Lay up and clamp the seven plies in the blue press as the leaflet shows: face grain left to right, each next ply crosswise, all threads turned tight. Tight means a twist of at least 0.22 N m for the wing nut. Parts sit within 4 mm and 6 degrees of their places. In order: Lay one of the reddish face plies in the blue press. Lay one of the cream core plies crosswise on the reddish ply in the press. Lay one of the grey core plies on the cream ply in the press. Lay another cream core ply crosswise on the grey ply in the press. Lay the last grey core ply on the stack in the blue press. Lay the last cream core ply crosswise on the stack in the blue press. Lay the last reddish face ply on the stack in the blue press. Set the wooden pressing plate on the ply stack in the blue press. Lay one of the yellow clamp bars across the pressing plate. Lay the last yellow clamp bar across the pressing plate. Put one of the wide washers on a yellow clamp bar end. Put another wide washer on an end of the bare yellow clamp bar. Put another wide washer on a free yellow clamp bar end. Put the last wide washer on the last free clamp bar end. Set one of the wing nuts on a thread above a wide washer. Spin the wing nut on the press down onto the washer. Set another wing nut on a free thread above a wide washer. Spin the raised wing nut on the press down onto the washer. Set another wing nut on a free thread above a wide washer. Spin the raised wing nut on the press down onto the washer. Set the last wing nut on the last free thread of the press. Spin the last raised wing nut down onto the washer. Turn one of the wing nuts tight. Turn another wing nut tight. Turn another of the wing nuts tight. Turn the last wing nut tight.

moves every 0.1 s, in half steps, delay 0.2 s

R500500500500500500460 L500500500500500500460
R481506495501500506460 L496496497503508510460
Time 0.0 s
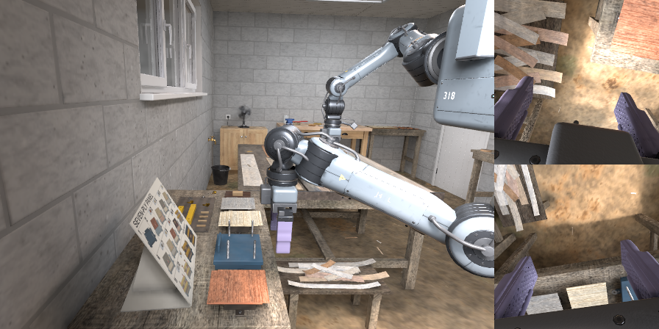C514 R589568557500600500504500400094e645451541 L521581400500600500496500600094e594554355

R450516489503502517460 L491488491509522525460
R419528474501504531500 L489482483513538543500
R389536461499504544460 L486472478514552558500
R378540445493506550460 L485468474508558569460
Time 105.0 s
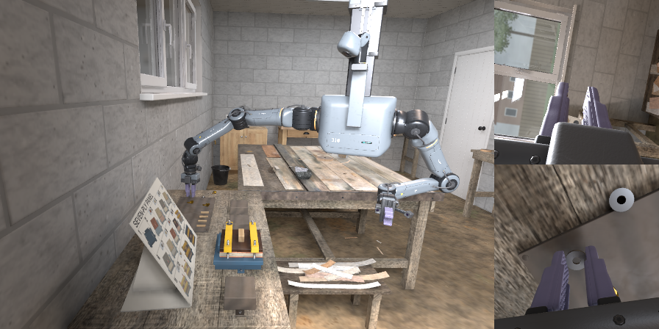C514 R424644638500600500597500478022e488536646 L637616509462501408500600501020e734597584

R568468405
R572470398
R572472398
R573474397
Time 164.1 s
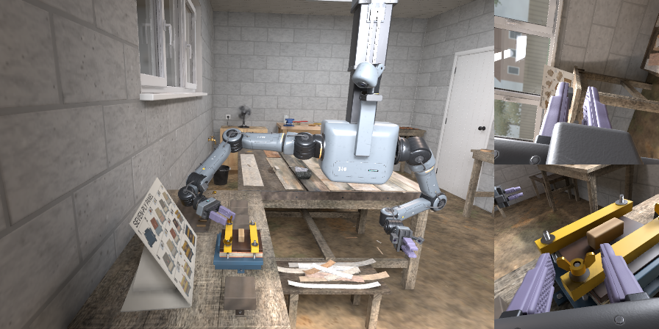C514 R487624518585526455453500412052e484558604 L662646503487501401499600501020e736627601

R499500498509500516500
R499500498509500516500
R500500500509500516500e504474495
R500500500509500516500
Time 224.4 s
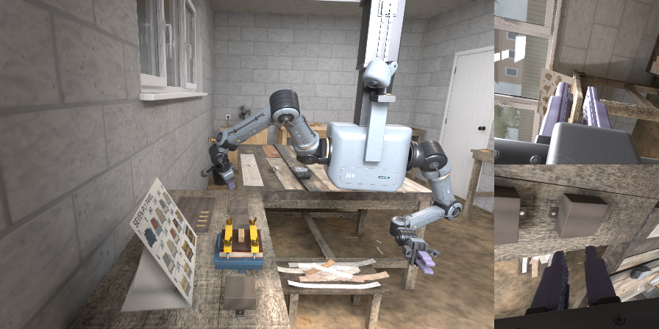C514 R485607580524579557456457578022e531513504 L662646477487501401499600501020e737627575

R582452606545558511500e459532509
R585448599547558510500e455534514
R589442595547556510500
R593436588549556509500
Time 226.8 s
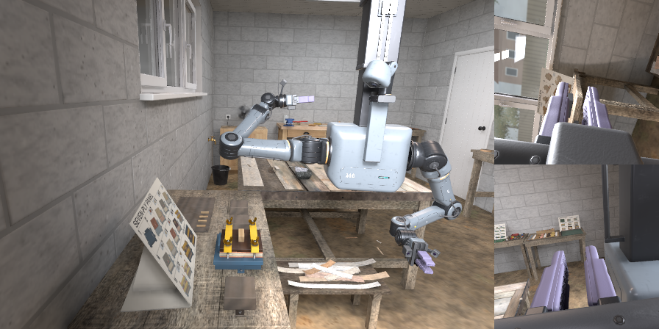C514 R580507614599491491490493401022e484556553 L662646477487501401499600501020e737627575

R520426416548520492500
R519420391556524489500
R513426380555524488500
R506436375552524487500
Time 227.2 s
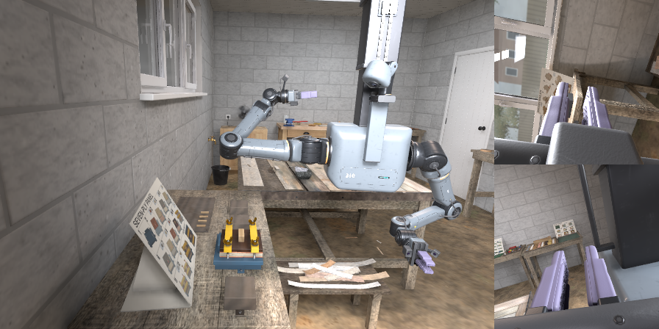C514 R582499604598490482483511402022e483557559 L662646477487501401499600501020e737627575

R500448369550524488500
R496458365549524489500
R490468363547524490500
R483486363544524492500
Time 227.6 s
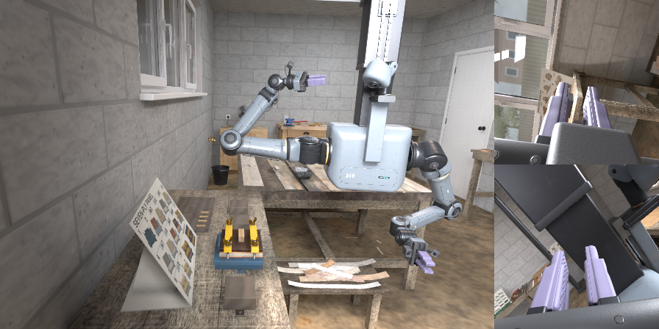C514 R584485577592494461469551419022e483555572 L662646477487501401499600501020e737627575

R476500362542524493500
R472514364538524495500
R471524365537522496500
R468534369535522497500
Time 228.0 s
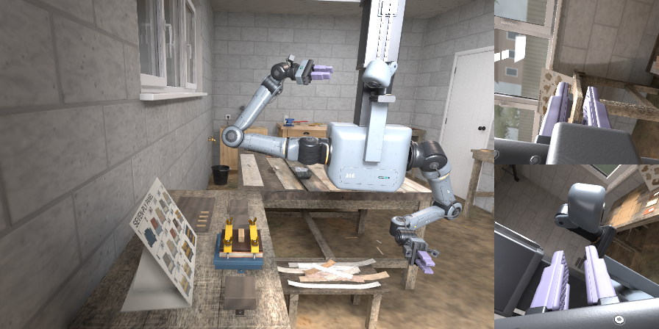C514 R581481547583505445461576448022e486550583 L662646477487501401499600501020e737627575

R465542371534522499500
R461554377533522502500
R459568385532522505500
R457580394531520506500
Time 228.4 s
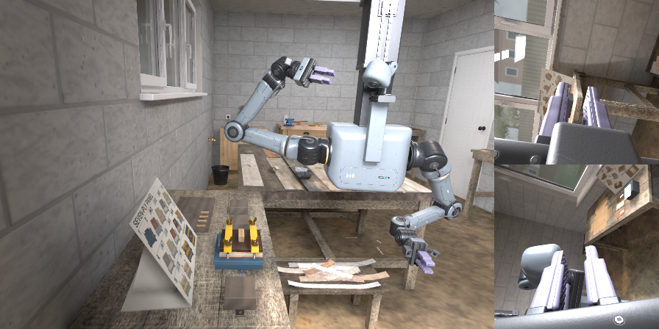C514 R574488517574520436456587478022e489543590 L662646477487501401499600501020e737627575

R453586400529520507500
R452592405530518509500
R451598413529518511500
R451606424527516512500
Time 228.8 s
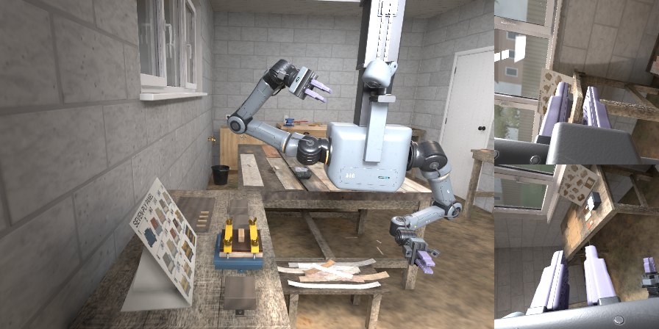C514 R564505493562539432451587506022e493533592 L662646477487501401499600501020e737627575

R450612434528514514500
R446616441529514516500
R446620448528512517500
R445624462528510517500
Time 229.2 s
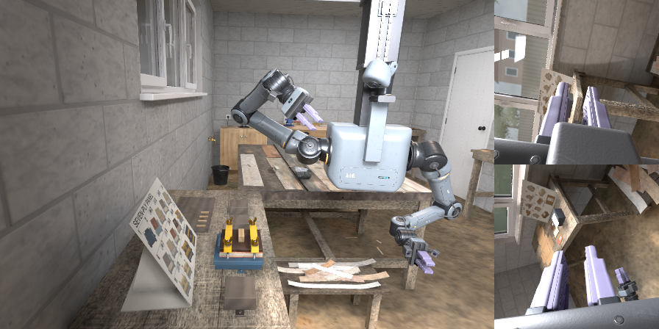C514 R553528476550559437446578531022e497521589 L662646477487501401499600501020e737627575

R443626477529508518500
R443628484528506521500e521454452
R443628488528506521500
R442628503531504522500
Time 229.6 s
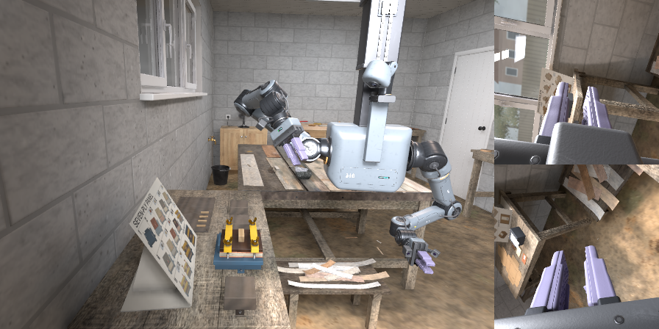C514 R541555467537578449440562551022e500512580 L662646477487501401499600501020e737627575

R442626514531500522500
R443616520528498521500
R448604522525498520500e505498435
R456586524523498517500e497510445
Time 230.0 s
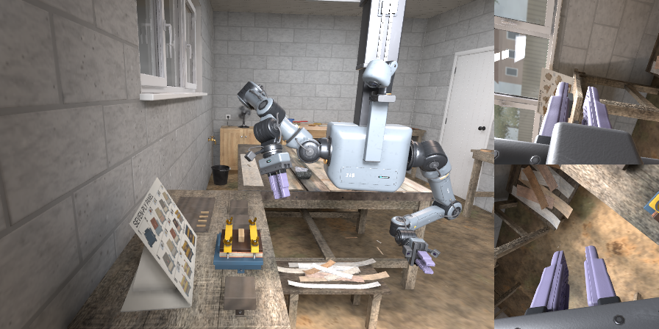C514 R528584467522592468433538563022e504504566 L662646477487501401499600501020e737627575

R463570528519498514500e498508455
R465562528517496514500e499508462
R465560528518496513500e492520461
R467560527518496513500e494520460
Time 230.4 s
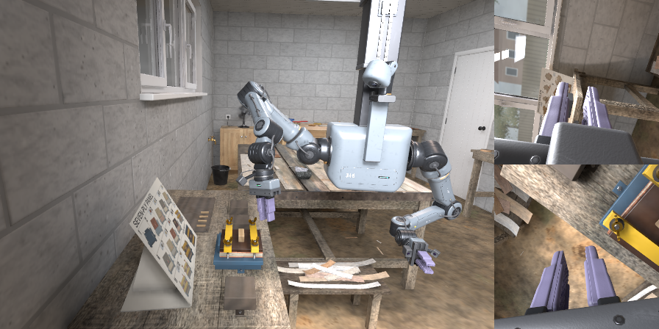C514 R518604472510598485428518567022e505505554 L662646477487501401499600501020e737627575

R470554524516496512500
R481534515509498509500
R492512507
R498502501
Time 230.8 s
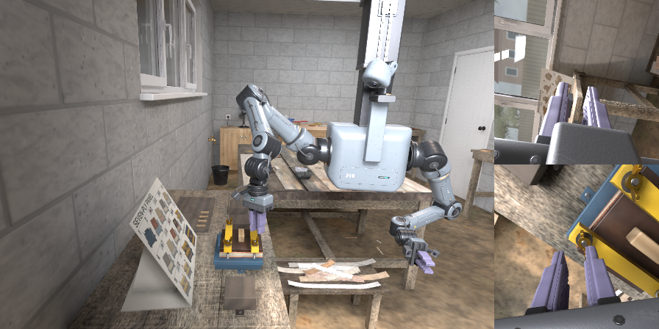C514 R511617478501600498425502566022e504508545 L662646477487501401499600501020e737627575

R500500500
hold
hold
R500512500502500499500
R500526500
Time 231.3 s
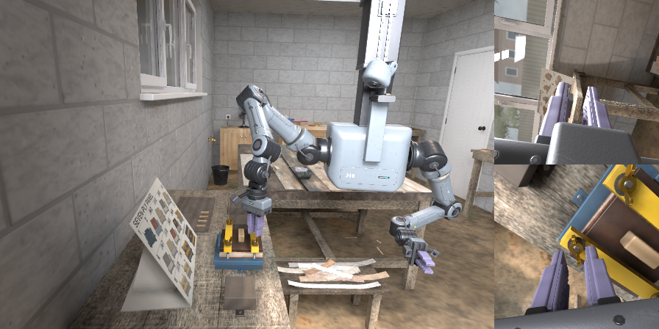C514 R510618479500600499425500566022e504508544 L662646477487501401499600501020e737627575

R500530500
R500524500
R500514500
hold
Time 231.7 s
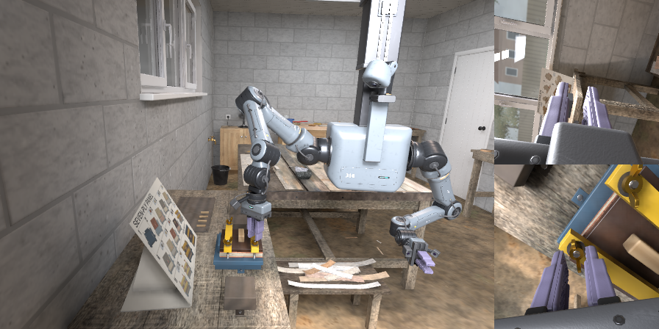C514 R510623479500600500425500566022e503510542 L662646477487501401499600501020e737627575

hold
R500500500500536500493
R500500500500572500500
R500500500500586500500
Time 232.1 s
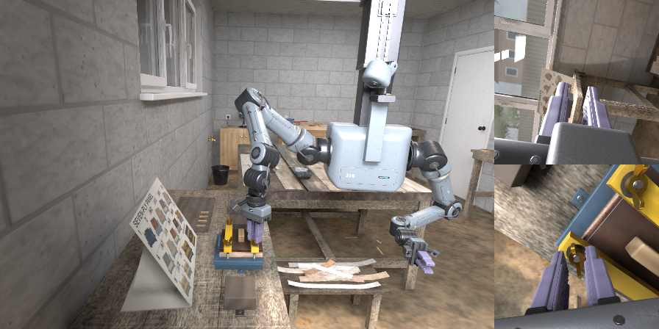C514 R510625479500600500425500566022e503511541 L662646477487501401499600501020e737627575

R500500500500586500500
R500500500500586500500
R500500500500588500500
R500500500500588500500
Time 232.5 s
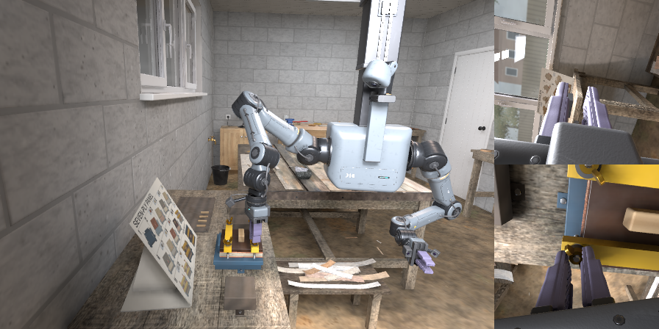C514 R510625479500600500475500597015e499515543 L662646477487501401499600501020e737627575

R500500500500586500500
R500500500500586500500
R500500500500586500500
R500500500500586500500
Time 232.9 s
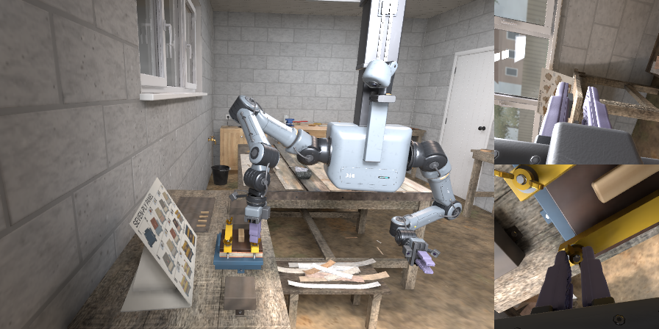C514 R510624479500600500539500592015e497519544 L662646477487501401499600501020e737627575

R500500500500588500500
R500500500500588500500
R500500500500586500500
R502500499500586500500
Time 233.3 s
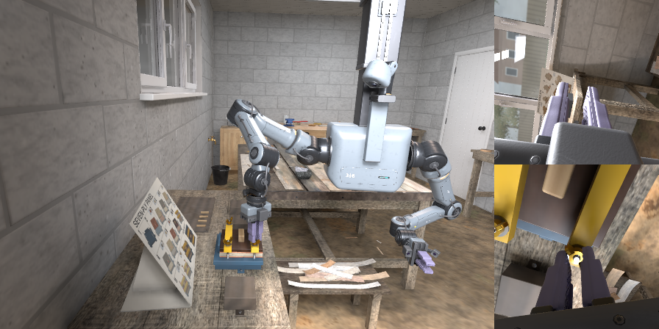C514 R510624479500600500587500549015e494523545 L662646477487501401499600501020e737627575

R500500500499582498500
R500500500499550498500
R500502500502518499500
hold
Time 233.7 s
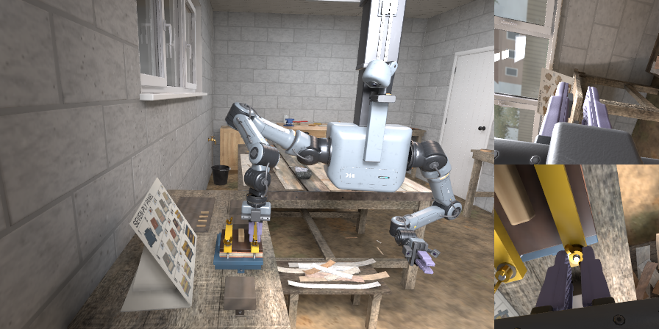C514 R510624479500600500599500487015e493526545 L662646477487501401499600501020e737627575

R500500500500500500500
R500500500498504501500
R500500500500530500500
R500500500500558500500
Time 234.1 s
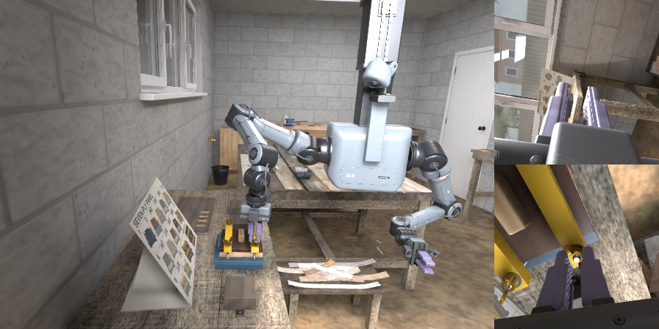C514 R510625479500600500598500479015e493526545 L662646477487501401499600501020e737627575

R500500500500570500500
R500500500500566500500
R500500500500542500500
R500500500500518500500
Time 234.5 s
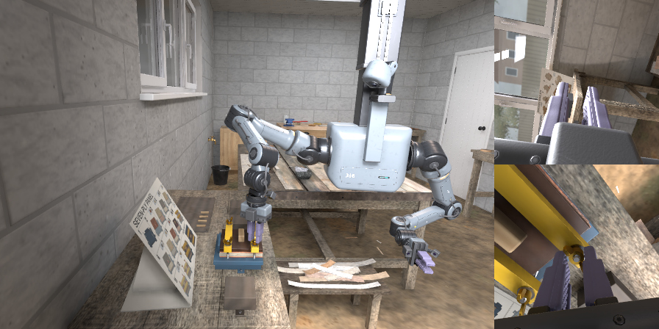C514 R510625479500600500584500446021e492527545 L662646477487501401499600501020e737627575

R500500500500498500500
hold
hold
hold
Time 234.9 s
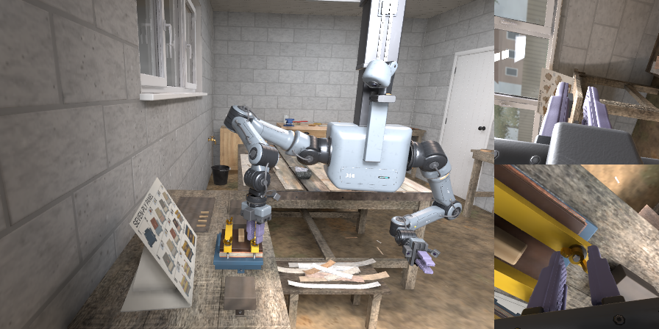C514 R510625479500600500576500436025e492528546 L662646477487501401499600501020e737627575

hold
R500500500500466500510
R500498500500434500504
R500486500500452500500
R500474500500482500500
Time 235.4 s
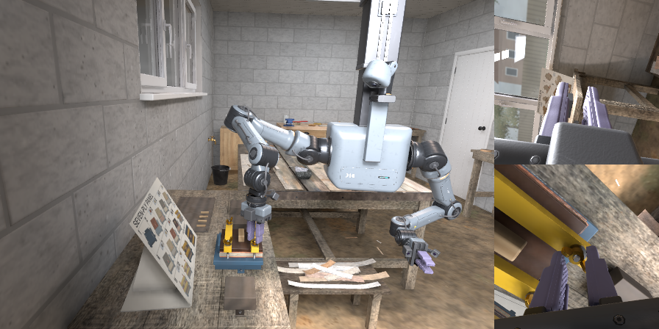C514 R510625479500600500584500446020e492527545 L662646477487501401499600501020e737627575

R497474506500488500500
R490476515500478500500
R486480524500460500500
R482486533500442500500e503482535
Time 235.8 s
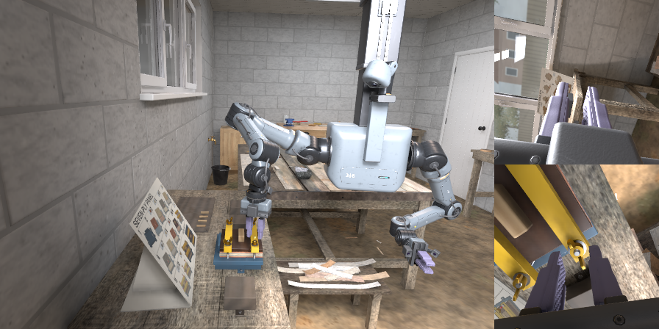C514 R510620480500600500595500469029e493525547 L662646477487501401499600501020e737627575

R477490540500426500500e505480541
R472490545501414502500
R470494549501404502500
R468494550500400500500
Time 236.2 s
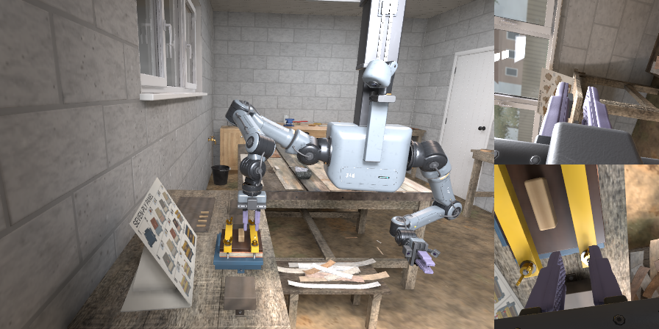C514 R506617486500600499599500510029e492523555 L662646477487501401499600501020e737627575

R470498549502398499500
R470500549503398501500e511482544
R471500546501398502500e519472542
R471502546500398500500e520470539
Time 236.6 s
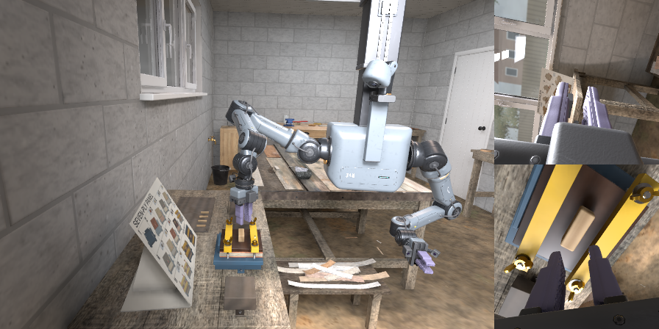C514 R499616497500600500566500575029e492523567 L662646477487501401499600501020e737627575

R471504546500398500500e515482540
R472506545500398500500e515486535
R477508540500402500500
R478508538500408500500
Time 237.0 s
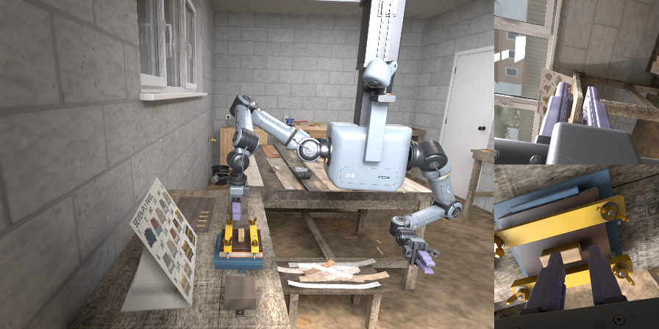C514 R492616507500600500496500600029e495518576 L662646477487501401499600501020e737627575

R479510532500420500500
R482512526500436500500
R488516520501452502500
R492522514498466501500
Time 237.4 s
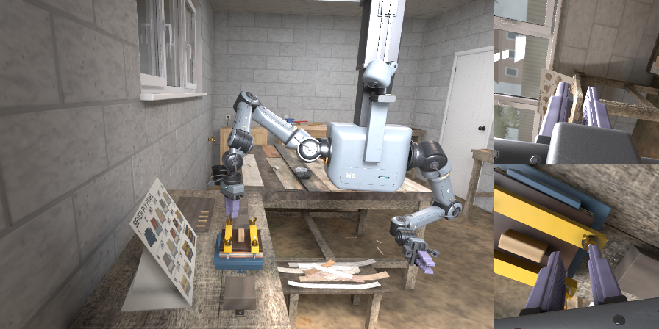C514 R488618516501600500433500574029e499514581 L662646477487501401499600501020e737627575

R497524506500482500500
R498524501
R500516500
hold
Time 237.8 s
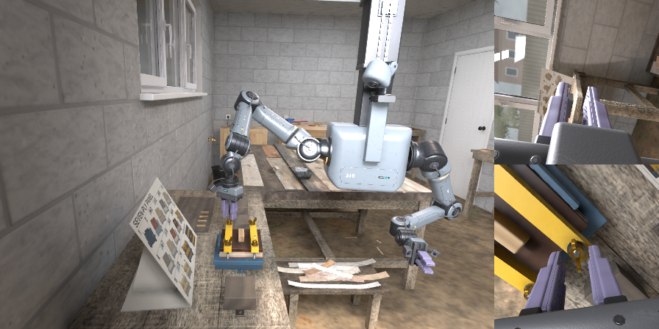C514 R486623519500600500416500554029e499514582 L662646477487501401499600501020e737627575

hold
hold
hold
hold
R499498498
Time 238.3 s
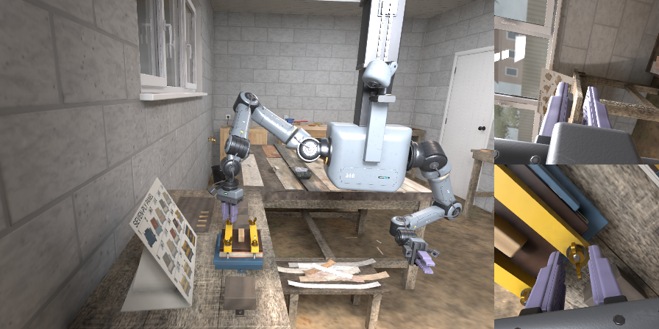C514 R486625519500600500416500554029e499515581 L662646477487501401499600501020e737627575

hold
hold
hold
R500500500500536500486
R500500500500574500500
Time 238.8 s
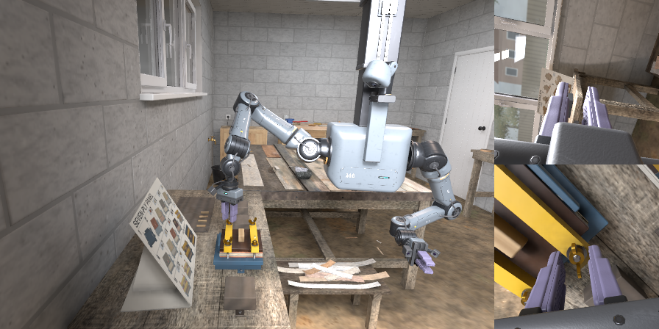C514 R485624519500600500416500554029e499515581 L662646477487501401499600501020e737627575

R500500500500586500500
R500500500500586500500
R500500500500586500500
R500500500500588500500
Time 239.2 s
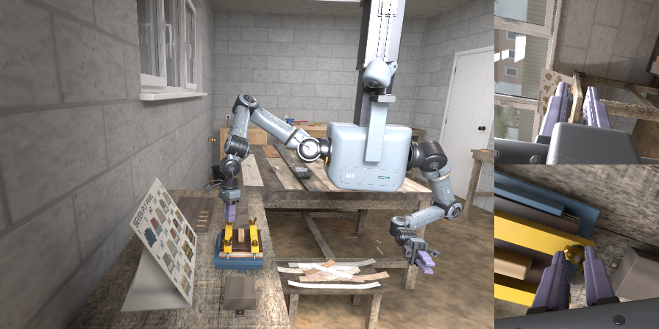C514 R485624519500600500453500589019e497517582 L662646477487501401499600501020e737627575

R500500500500590500500
R500500500500590500493
R500500500500590500500
R500500500500586500500
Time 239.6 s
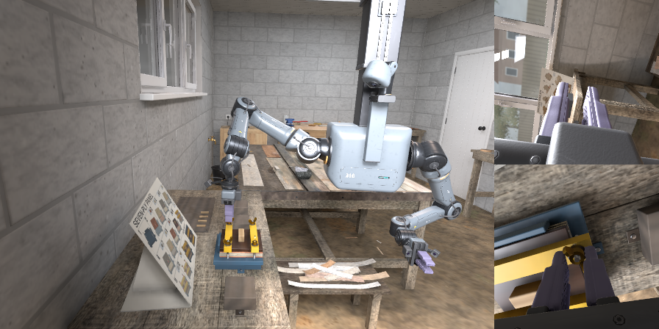C514 R485624519500600500517500599020e496521584 L662646477487501401499600501020e737627575

R500500500500566500500
R500500500500546500500
R500500500500538500500
R500500500500536500500
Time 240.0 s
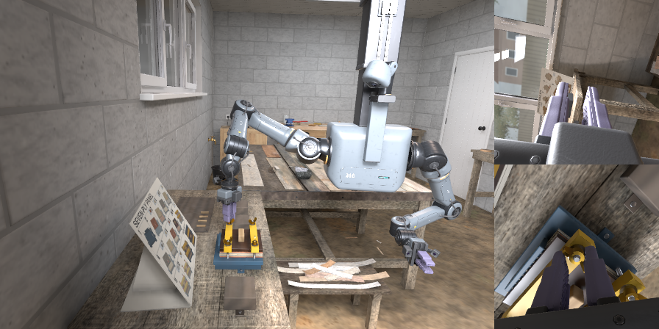C514 R485624519500600500563500578021e495524585 L662646477487501401499600501020e737627575

R500500500500534500500
R500500500500534500500
R500500500500536500500
R500500500500536500500
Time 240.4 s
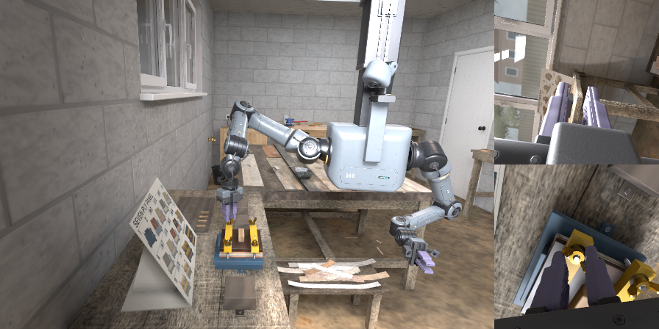C514 R485624519500600500578500562022e494525586 L662646477487501401499600501020e737627575

R500500500500536500500
R499500498500536500500
R499500498500536500500
R500500500500534500500
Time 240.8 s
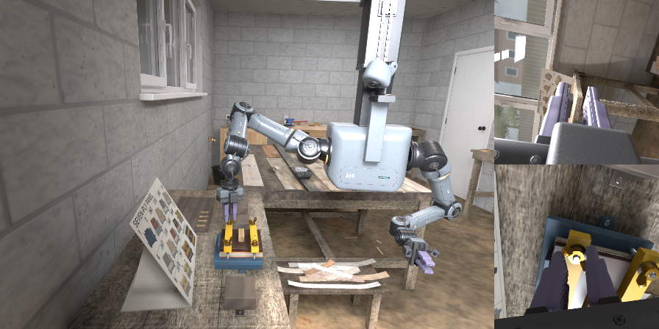C514 R485624519500600500590500544023e494526586 L662646477487501401499600501020e737627575

R500500500500524500500
R498500501500514500500
hold
hold
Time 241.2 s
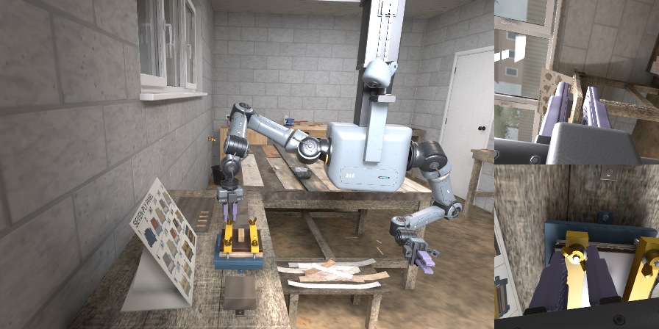C514 R486624519500600500596500530024e494526586 L662646477487501401499600501020e737627575

R497500499500470500510
R498498501500436500504
R499488498500454500500
R502476499500484500500
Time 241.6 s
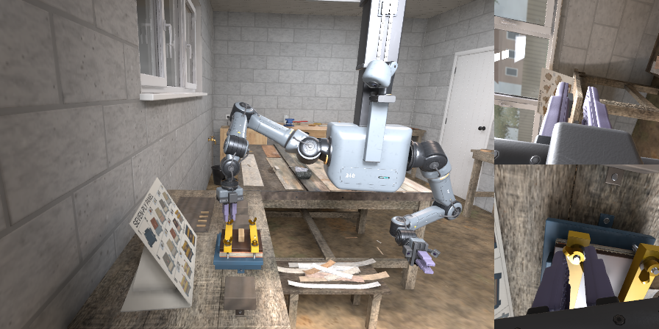C514 R485624519500600500589500546018e494526586 L662646477487501401499600501020e737627575

R507472501500490500500
R514476501500480500500
R523482501500464500500
R532486500500448500500
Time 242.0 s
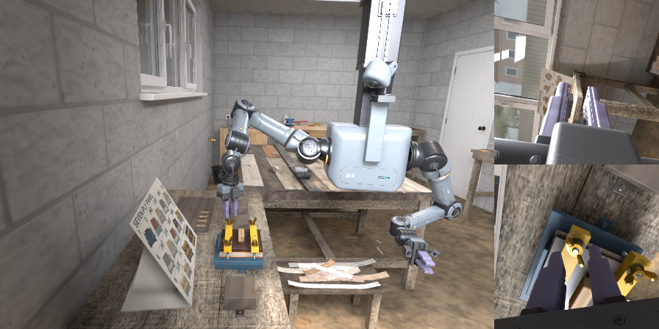C514 R486620519500600500579500562028e495523587 L662646477487501401499600501020e737627575

R539492501500430500500
R542496502500418500500
R545498502500410500500e510482497
R547502502500404500500
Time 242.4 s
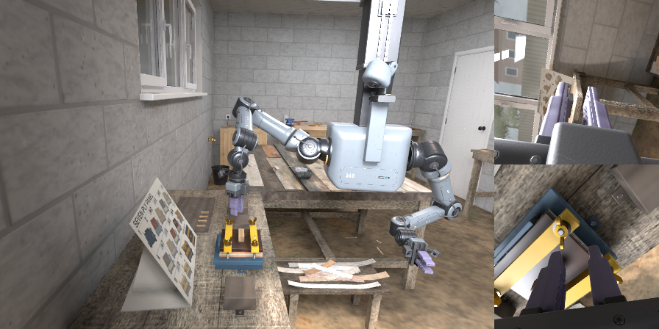C514 R494617519500600500544500590028e497520588 L662646477487501401499600501020e737627575

R542506502500406500500
R537508500500412500500
R530510501500426500500
R523512501499440498500
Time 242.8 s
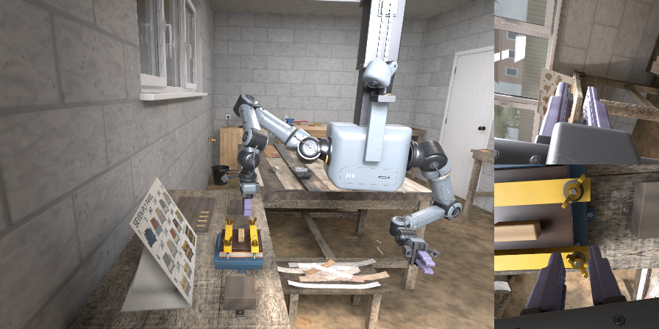C514 R503618519499600500475500597028e499517587 L662646477487501401499600501020e737627575

R516516500501458497500
R510518501500472500500
R505522502500486500500
R503524501500496500500
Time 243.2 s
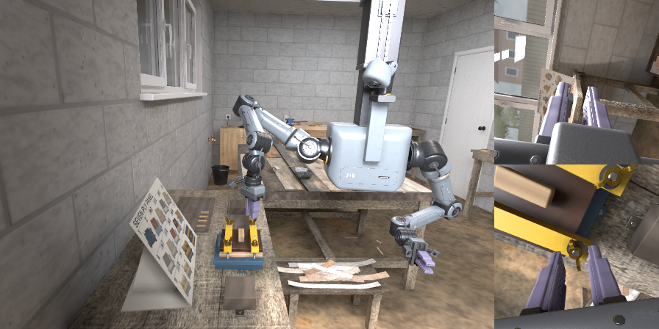C514 R508621520500600500439500579028e498518586 L662646477487501401499600501020e737627575

R500516500
hold
R500500500
hold
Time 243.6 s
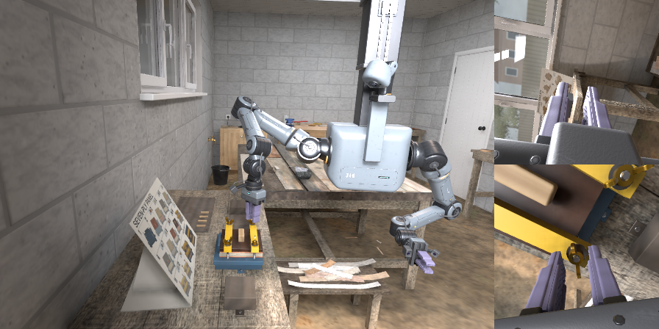C514 R508625520500600500435500576028e496520584 L662646477487501401499600501020e737627575

R500500500500506500487
R500500500500538500500
R500500500500572500500
R500500500500586500500
R500500500500588500500
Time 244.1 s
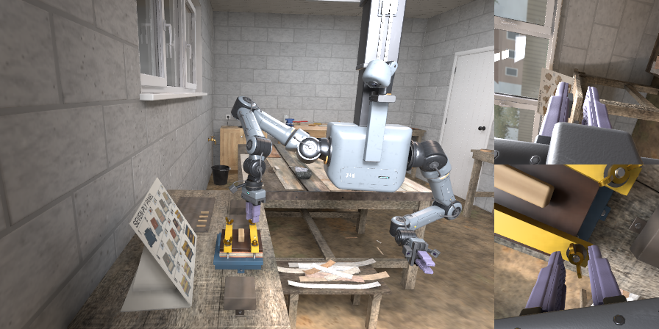C514 R508625520500600500445500584028e496520584 L662646477487501401499600501020e737627575

R500500500500588500500
R500500500500590500500
R500500500500590500500
R500500500500590500500
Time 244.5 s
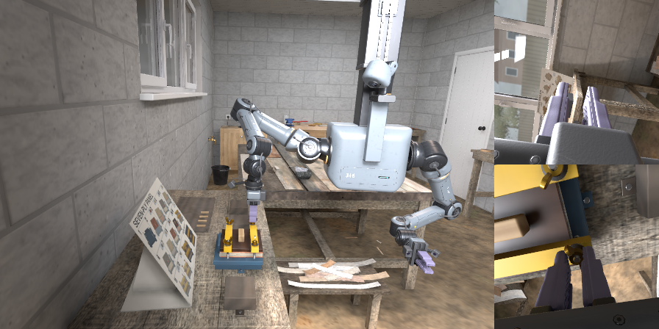C514 R508625520500600500508500600016e495522585 L662646477487501401499600501020e737627575

R500500500500590500500
R500500500500590500500
R500500500500590500500
R500500500500590500500
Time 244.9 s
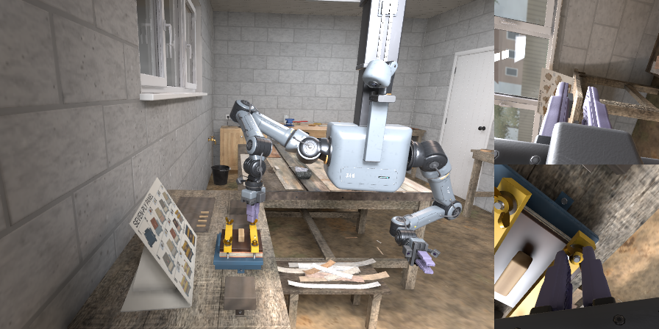C514 R508625520500600500569500572016e494524585 L662646477487501401499600501020e737627575

R500500500500590500497
R500500500500590500500
R500500500500590500505
R500500500500586500500
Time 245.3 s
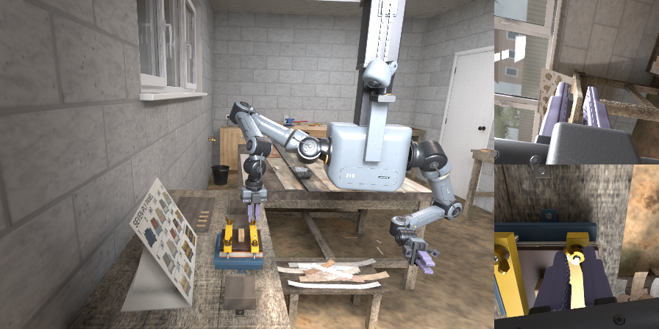C514 R508625520499600500599500514018e494525585 L662646477487501401499600501020e737627575

R500500500500556500500
hold
hold
hold
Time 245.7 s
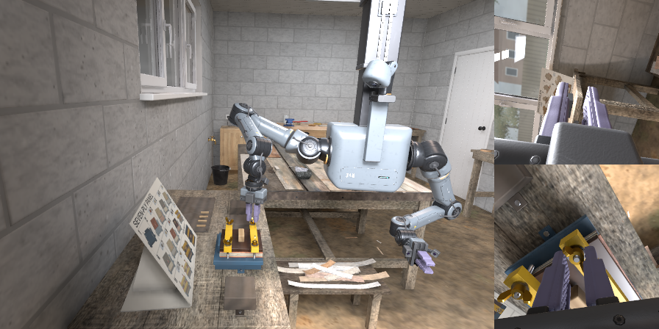C514 R508625520500600500592501460020e493527585 L662646477487501401499600501020e737627575

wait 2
R500500500500466500510
R500498500500434500504
R498486501500452500500
R499476498500482500500
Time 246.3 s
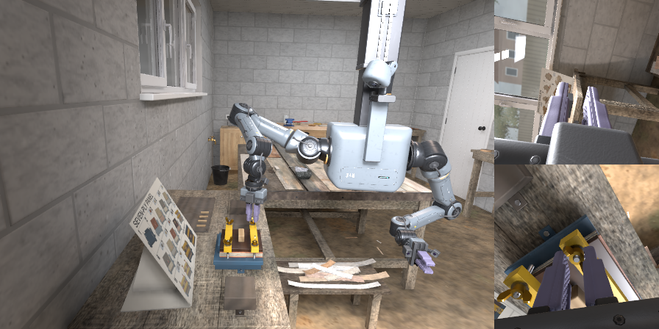C514 R508625520500600500595500470017e493526585 L662646477487501401499600501020e737627575

R495472491500488500500
R491474484500478500500e504488495
R485480474500462500500e499492482
R481484462500448500500e500484468
